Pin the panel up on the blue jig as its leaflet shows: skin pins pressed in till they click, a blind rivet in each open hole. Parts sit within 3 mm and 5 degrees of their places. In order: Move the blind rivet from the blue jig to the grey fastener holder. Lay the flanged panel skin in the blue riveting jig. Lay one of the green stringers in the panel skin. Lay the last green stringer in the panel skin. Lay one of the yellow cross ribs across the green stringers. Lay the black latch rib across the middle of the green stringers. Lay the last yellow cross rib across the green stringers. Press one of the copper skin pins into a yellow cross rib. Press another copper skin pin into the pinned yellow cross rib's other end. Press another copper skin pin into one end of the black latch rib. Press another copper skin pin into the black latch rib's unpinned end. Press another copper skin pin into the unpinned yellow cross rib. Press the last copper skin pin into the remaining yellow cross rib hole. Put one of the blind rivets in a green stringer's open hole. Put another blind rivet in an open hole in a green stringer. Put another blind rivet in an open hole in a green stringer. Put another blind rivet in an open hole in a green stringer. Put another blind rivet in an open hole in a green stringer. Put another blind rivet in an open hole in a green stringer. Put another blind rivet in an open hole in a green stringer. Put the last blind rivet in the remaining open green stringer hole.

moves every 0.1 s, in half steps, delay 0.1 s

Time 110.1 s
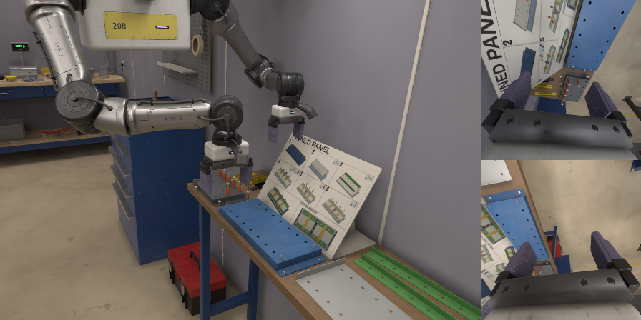C520 R494582445500600500413500450094e412537449 L541577533500600500413500450094e521531612

hold
R496500504
R493500509
R485500517
R478500526
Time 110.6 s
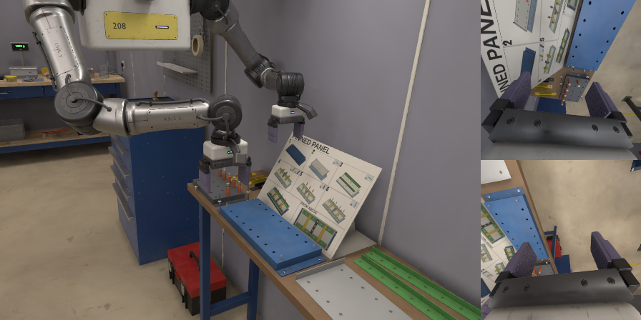C520 R493582446500600500413500450094e411537449 L541577533500600500413500450094e521531612

R478500528
R486502519
R493500511
hold
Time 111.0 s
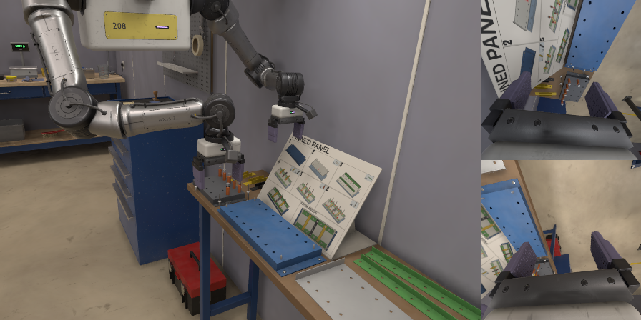C520 R489582451500600500413500450094e407540450 L541577533500600500413500450094e521531612

hold
hold
R500500500 B500500502
B501500507
B503500513
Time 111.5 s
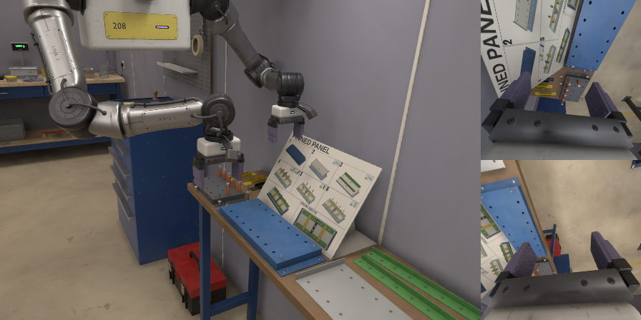C520 R489582452500600500413500450094e407540451 L541577533500600500413500450094e521531613

B504500520
B505500528
B506499535
B507499540
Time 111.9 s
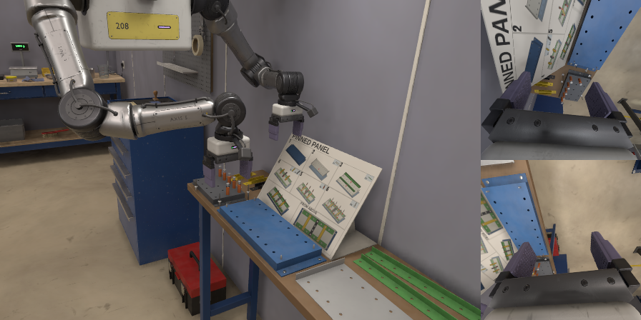C520 R496582455500600500417500444094e413540449 L542577540500600500417500444094e518531617

B509500546
B510499552
B512497557
B513497561
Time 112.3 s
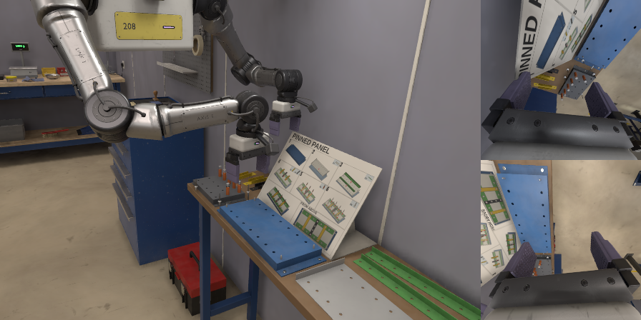C520 R509582464500600500426500432094e428540445 L542577555500600500426500432094e507531627

B514497566
B515495570
B515493574
B516493577
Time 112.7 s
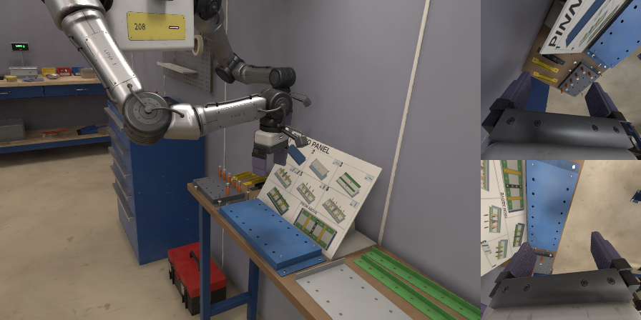C520 R525582477500600500442500419094e448540443 L538577573500600500442500419094e490531636

B517492579
B517490581
B516489583
B516487583
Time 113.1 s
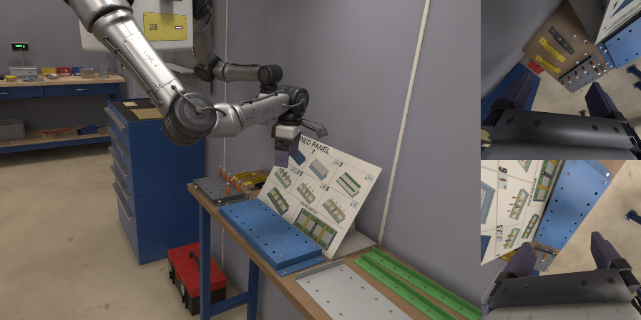C520 R538582496500600500463500407094e472540444 L528577592500600500463500407094e467531642

B515486583
B514486584
B513485583
B512485581
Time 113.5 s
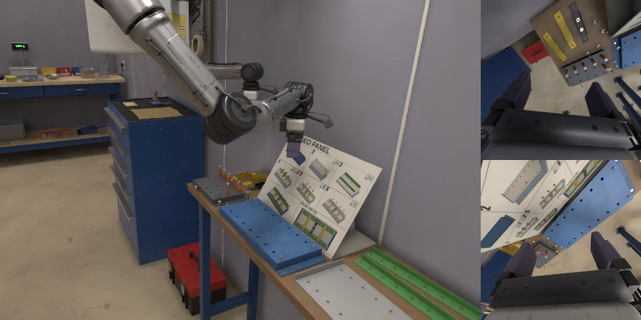C520 R545582517500600500488500401094e495540450 L511577607500600500488500401094e439531640

B511485578
B509484576
B507485573
B506486570
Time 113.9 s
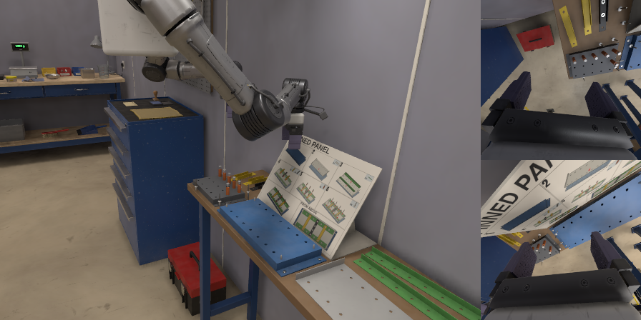C520 R545582536500600500512500401094e512540459 L490577616500600500512500401094e413531631

B505487565
B504488561
B503489556
B502490550
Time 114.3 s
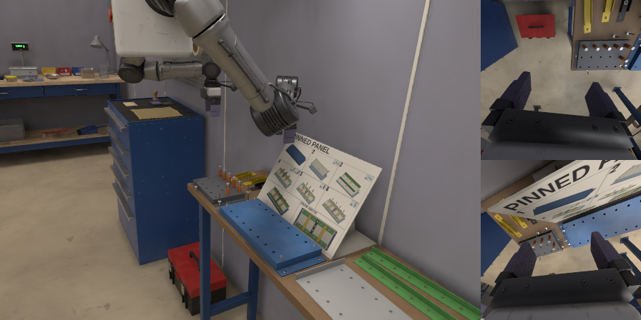C520 R540582552500600500531500405094e523540470 L471577619500600500531500405094e391531618

B501491544
B501493539
B501494533
B500495526
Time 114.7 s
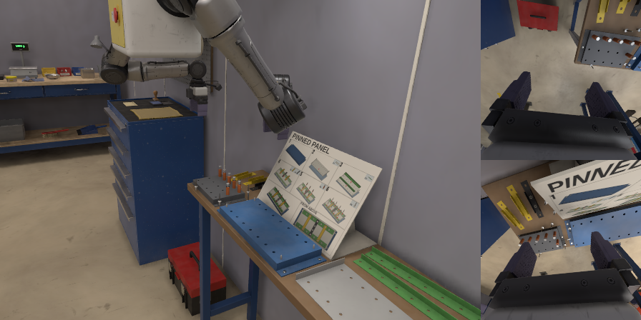C520 R534582561500600500543500410094e529540479 L457577619500600500543500410094e377531606

B500497519
B500499512
B500500506
hold
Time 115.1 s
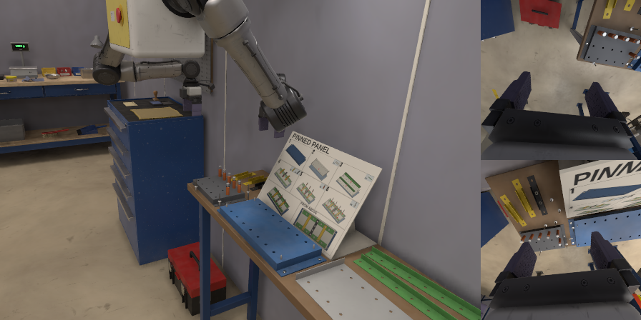C520 R531582565500600500548500412094e530540483 L451577619500600500548500412094e371531601

hold
hold
hold
hold
R496508496500498500500
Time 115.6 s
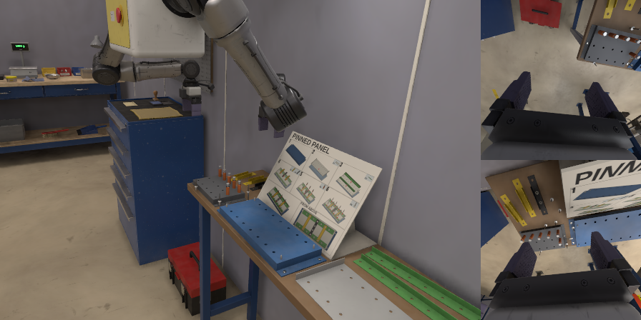C520 R531582565500600500548500412094e530540483 L451577619500600500548500412094e371532601

R491522491502496498460
R484540481502490496460
R478558472502484496460
R471572466505478494500
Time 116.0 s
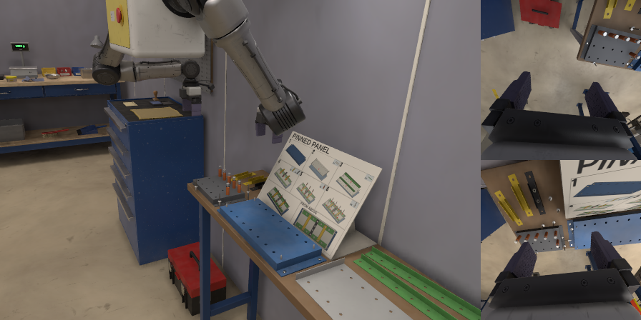C520 R529588562502600501553500415094e529542481 L451577619500600500548500412094e371531601

R467580463507472491460
R467582463507468491460
R467582463509468491460
R465582461509470491460e488518457
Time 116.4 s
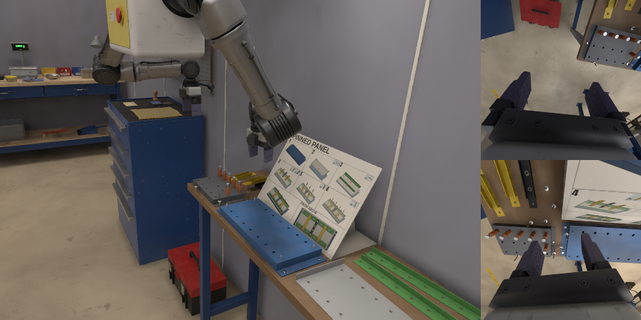C520 R522606554507599507570500428060e526548472 L451577619500600500548500412094e371531601

R463580461509472493462
R467570465508476495500
R469558467506480496500
R478540474504488498500
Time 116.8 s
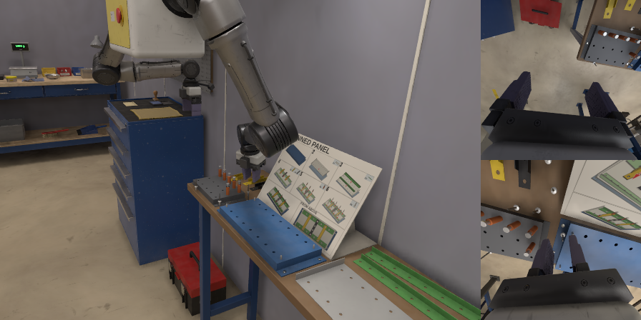C520 R514622546510598515583500444024e522552463 L451577619500600500548500412094e371532601

R485524483502494500500
R495510492
hold
R500500500
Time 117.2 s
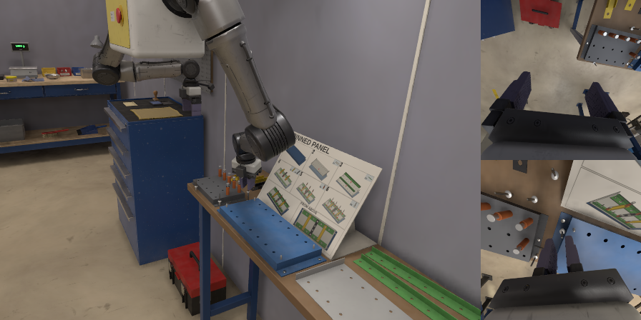C520 R511627543510598517585500447018e520553460 L451577619500600500548500412094e371532601

hold
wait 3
R504508506
R509516511
R509530513
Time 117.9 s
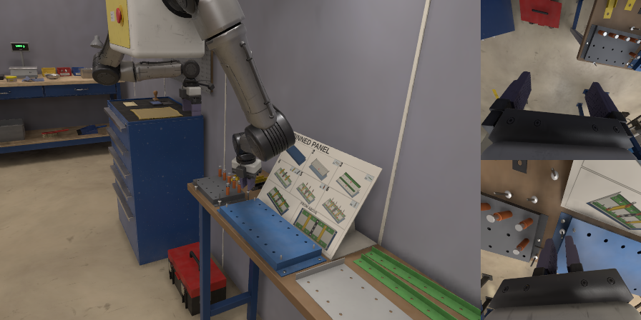C520 R512628543510598517585500447018e520553460 L451577619500600500548500412094e371532601

R507540511
R504538506
R502526502
R500512500500498498500
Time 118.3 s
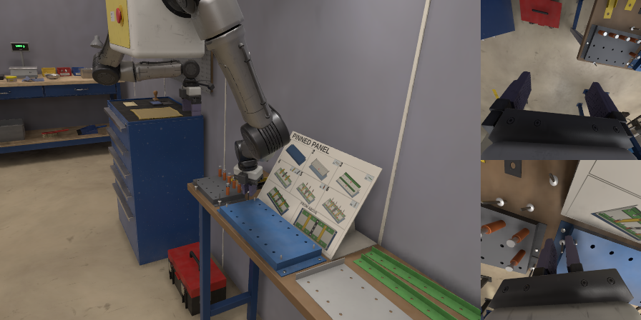C520 R513635546510598517585500447018e517554465 L451577619500600500548500412094e371532601

hold
R500500500502500500500
R500500500502500500482
R500500500500500500500
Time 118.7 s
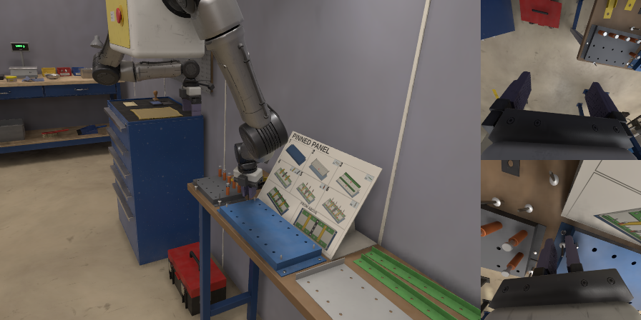C520 R513637546511598517585500448018e516554465 L451577619500600500548500412094e371532601

hold
hold
hold
hold
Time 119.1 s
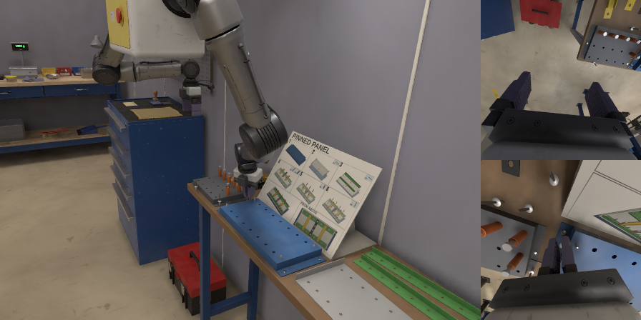C520 R513637546511598517585500448004e516554465 L451577619500600500548500412094e371532601

hold
hold
R500490500
R496478498e513494493
R482466496500498500500
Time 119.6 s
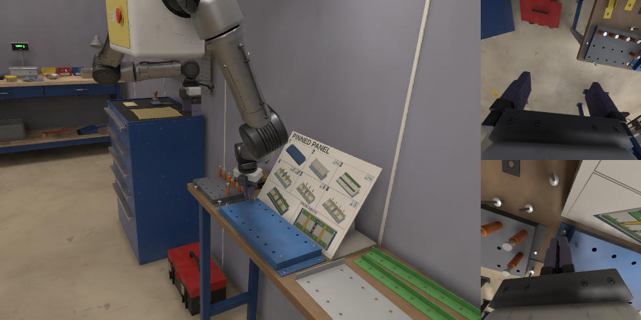C520 R513636546510598517585500448003e517554465 L451577619500600500548500412094e371532601

R459462493500496500500
R431470494500490500500
R411480496498482500500
R409482510500478500500
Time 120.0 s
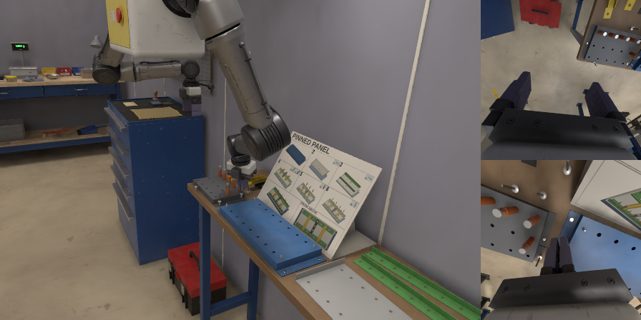C520 R505629545510598518587500451003e517554462 L451577619500600500548500412094e371531601

R416482531500476500500
R435478558500476500500e479496562
R450476577500476500500e483488578
R465486579500480500500e479486578
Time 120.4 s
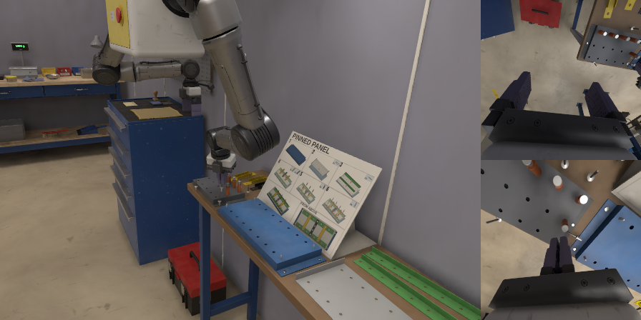C520 R487625551507598519595500467003e511555469 L451577619500600500548500412094e371531601

R470500569500484502500
R480506548500490502500
R490508527500496500500
R497506510
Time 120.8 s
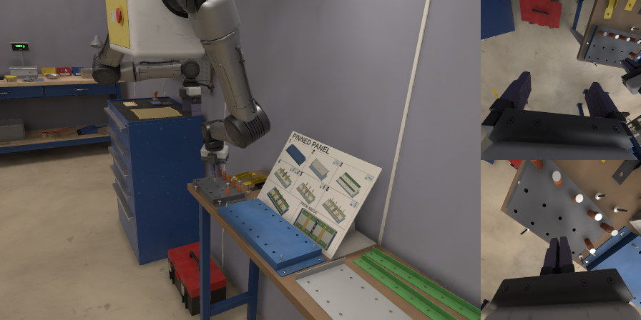C520 R480623566504598520598500479003e506553484 L451577619500600500548500412094e371532601

hold
hold
hold
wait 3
R500504498
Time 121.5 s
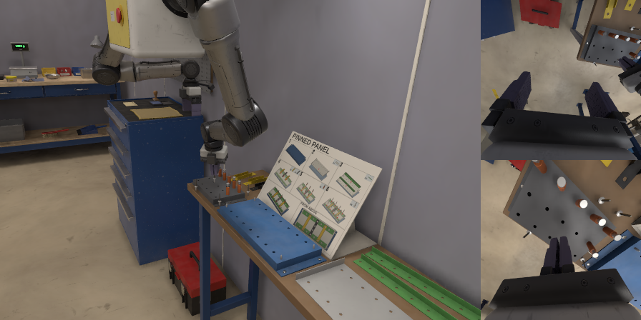C520 R480624567504598520598500480003e505552485 L451577619500600500548500412094e371532601

R500510498
R500514500
R500516500
R500516500
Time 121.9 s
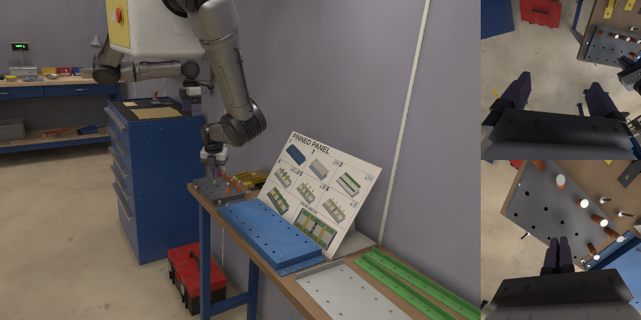C520 R480627567504598519598500480003e504553486 L451577619500600500548500412094e371532601

R500516500
R500514502
R500512502
R500510500
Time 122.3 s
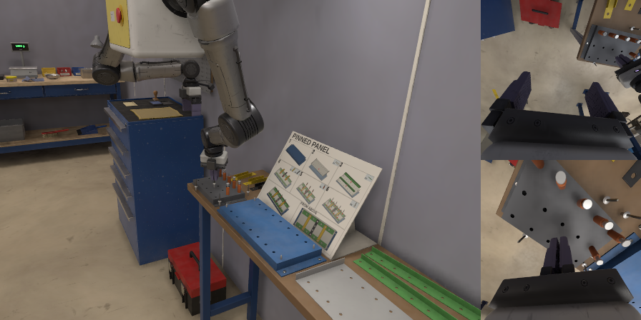C520 R480630567504598520598500480003e502553487 L451577619500600500548500412094e371532601

R500508498
R500506500
hold
hold
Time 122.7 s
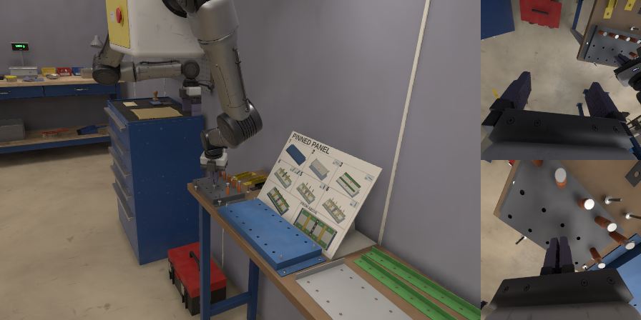C520 R480632567504598520598500480003e501553487 L451577619500600500548500412094e371532601

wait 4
R500500500498498500515
hold
R500500500500500500500
hold
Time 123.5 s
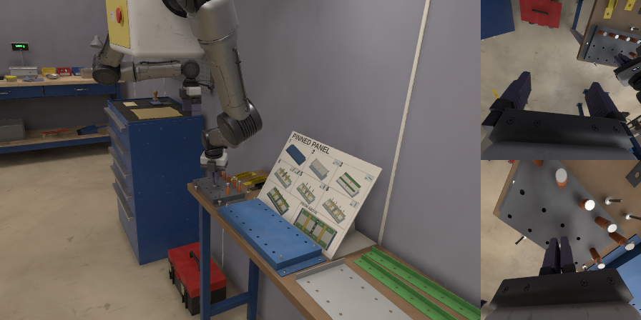C520 R480632567504598519598500480009e501553487 L451577619500600500548500412094e371532601

hold
hold
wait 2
R500486500
R500472500
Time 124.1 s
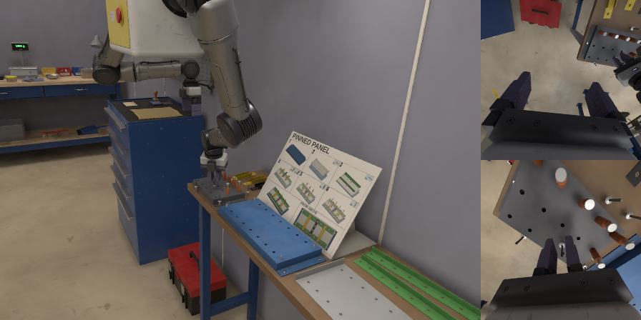C520 R480631567504598519598500480018e501553487 L451577619500600500548500412094e371532601

R502456498
R505446492e533496483
R514448471498502500500
R523460444
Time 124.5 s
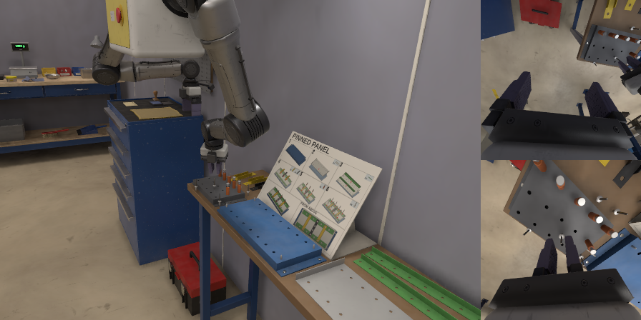C520 R480621565504598519598500480018e506552484 L451577619500600500548500412094e371531601

R533472417494504503500
R540482402492508503500
R541490398490508503500e547498414
R541494396490508503500e545494414
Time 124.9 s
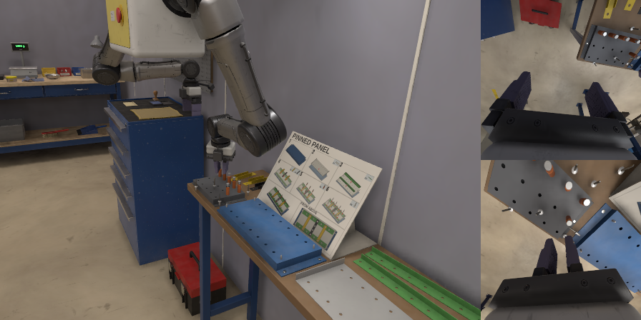C520 R488615547503599515597500476018e516554469 L451577619500600500548500412094e371531601

R543494396488510503500e539490412
R541496396488510503500e533486413
R541498398488510503500e531482413
R541502398490510503500e527478413
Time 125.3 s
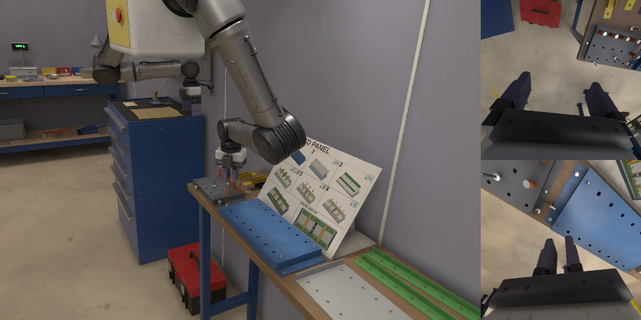C520 R497614525502600507595500469018e524551450 L451577619500600500548500412094e371531601

R538510404492508503500
R533516417492506503500
R523516442
R513514469498502500500
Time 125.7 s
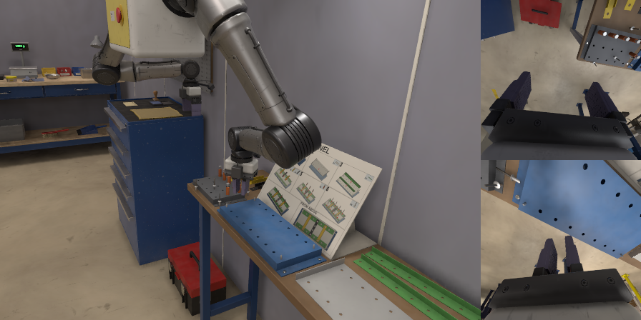C520 R505616505500600501593500464018e529547432 L451577619500600500548500412094e371531601

R505508488
hold
R500500500
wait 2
B500500507
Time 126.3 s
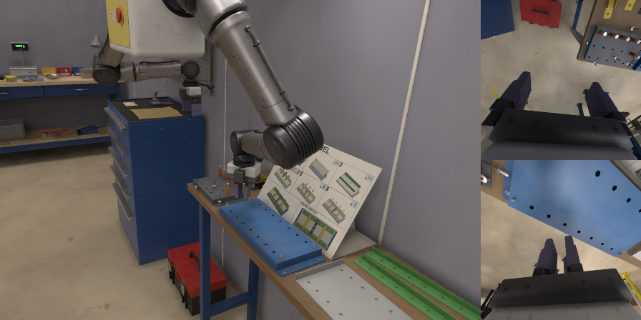C520 R506617503500600500593500463018e529546428 L451577619500600500548500412094e371531601

B500500521
B500500536
B500500548
B500500559
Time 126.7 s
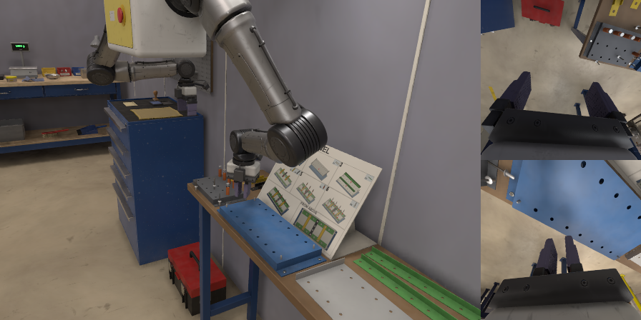C520 R505617506500600500595500469018e533546434 L444577619500600500553500415094e365531597

B500500566
B500500571
B500500572
B500500570
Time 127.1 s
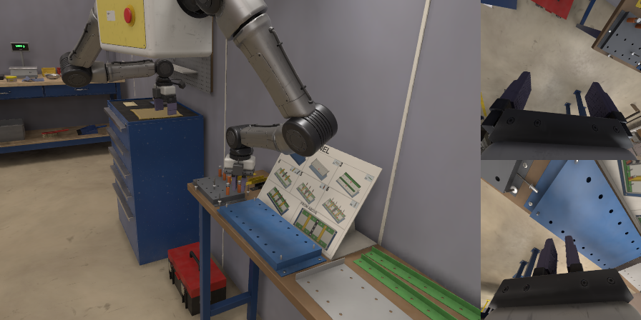C520 R502617519500600500599500488018e544546453 L420577617500600500568500427094e347531580

B500500565
B500500557
B500500547
B500500534
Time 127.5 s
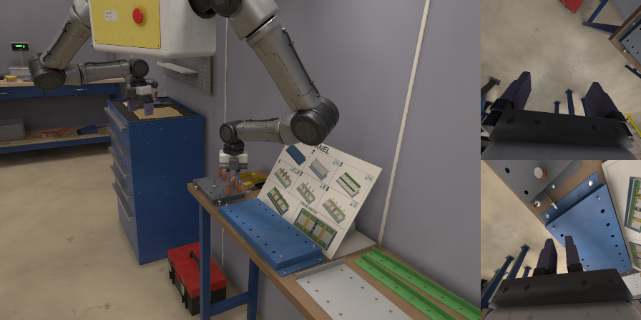C520 R497617530500600500600500508018e550546474 L396577610500600500582500442094e332531559

B500500520
hold
hold
hold
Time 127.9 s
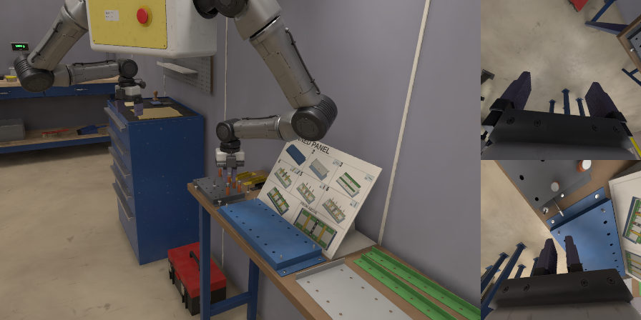C520 R494617534500600500599500515018e552546481 L388577607500600500585500448094e328531551

hold
hold
R500508500
R500520500
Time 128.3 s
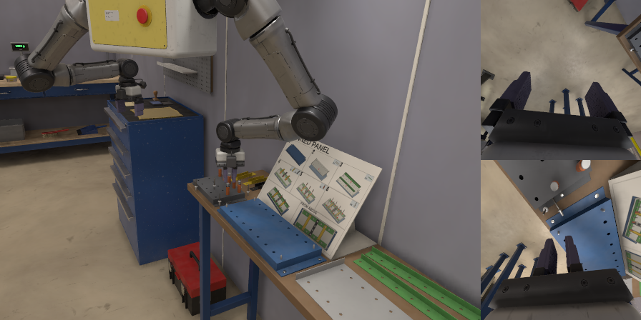C520 R494617534500600500599500515018e552546481 L389577607500600500585500448094e328531552

R498534500
R500542500
R500536500
R500524500
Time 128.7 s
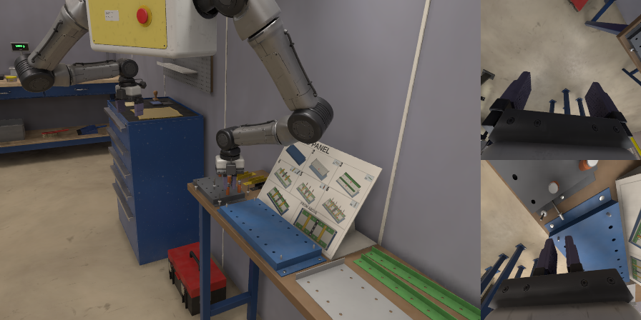C520 R494625534500600500599500515018e549547481 L389577607500600500585500448094e328531552

hold
hold
hold
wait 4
R505498490498502500500
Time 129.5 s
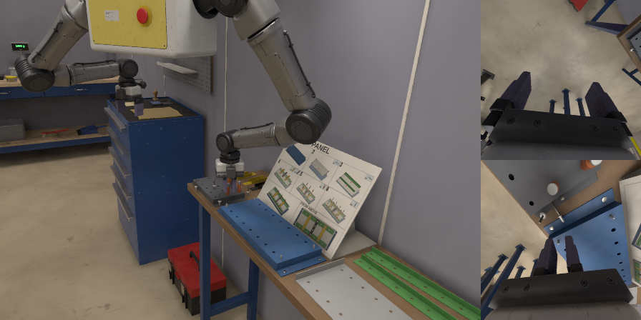C520 R494627534500600500599500515018e548548481 L389577607500600500585500448094e328531551

R512494479498506500504
R526492458500512500500
R537494439500518500500
R545494422500524500500
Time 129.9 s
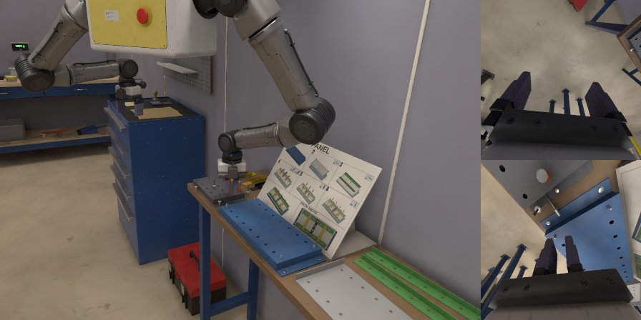C520 R497626529500600500600500510018e550547477 L389577607500600500585500448094e328531551

R549494415500530500500e537464423
R553496415500534500500
R551496417500534500500
R547496418500534500500
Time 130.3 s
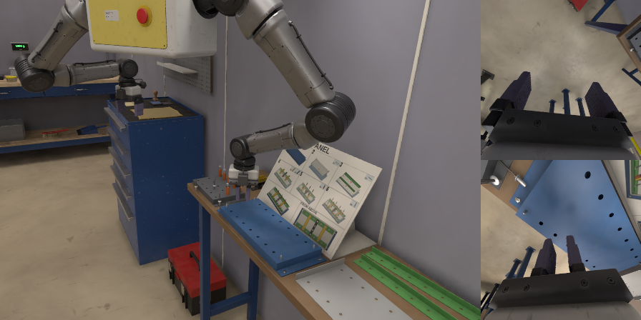C520 R508625511500600500599500488022e558539460 L389577607500600500585500448094e328531551

R547496422500536500500
R548496426500536500500
R546496426500534500500
R546498426500534500500
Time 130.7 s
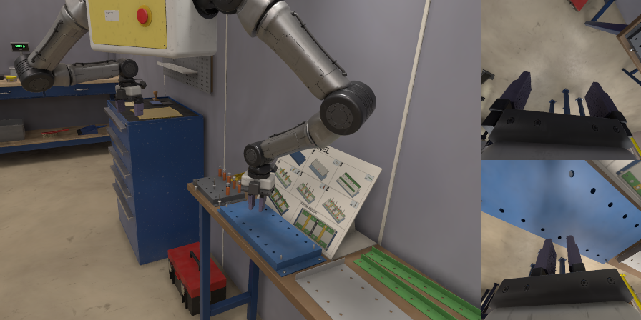C520 R518624494500600500592500462022e562530444 L389577607500600500585500448094e328531551

R544498426500534500500e518448456
R546496424500534500500
R547496422500536500500
R549496417500536500500
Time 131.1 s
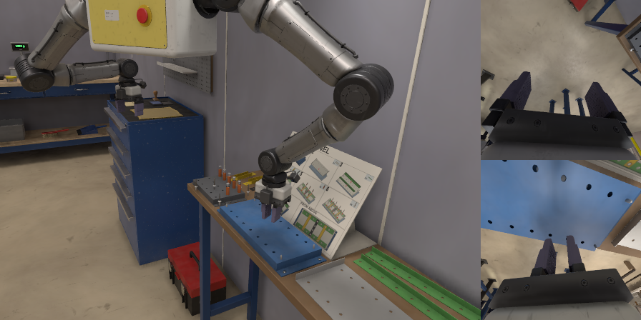C520 R528623478500600500579500439022e566519434 L389577607500600500585500448094e328531551

R549498417500534500500
R551500417500532500500
R551504415500532500500
R547510422500528500500
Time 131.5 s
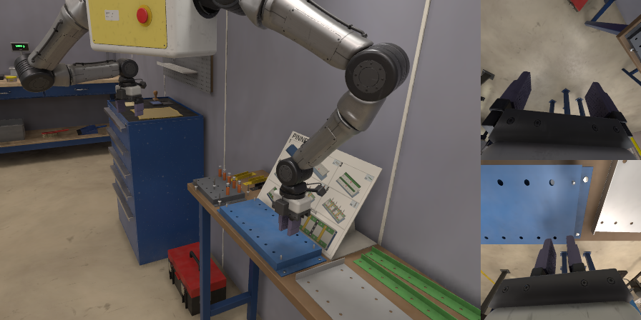C520 R539623459500600500561500421022e568507426 L389577607500600500585500448094e328531551

R542516432500520500500
R528516453500514500500
R516514473500508498500
R507508487
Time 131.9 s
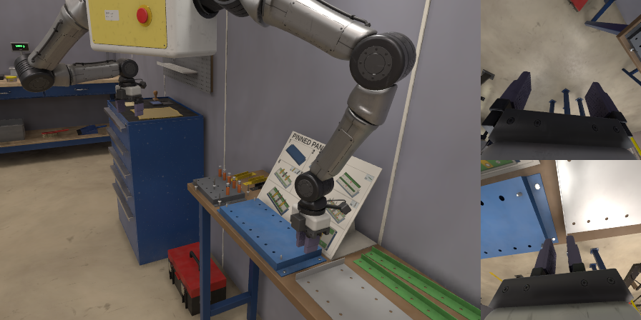C520 R548625445499600500547500412022e568503423 L389577607500600500585500448094e328531551

hold
hold
hold
hold
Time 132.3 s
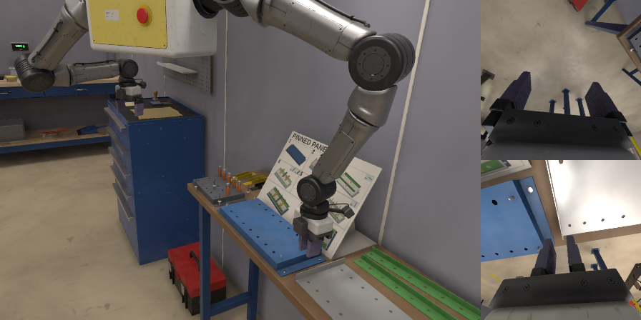C520 R549626443500600500545500411022e568503423 L389577607500600500585500448094e328531551

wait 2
R504506504
R513514509
R525528514
R536540519
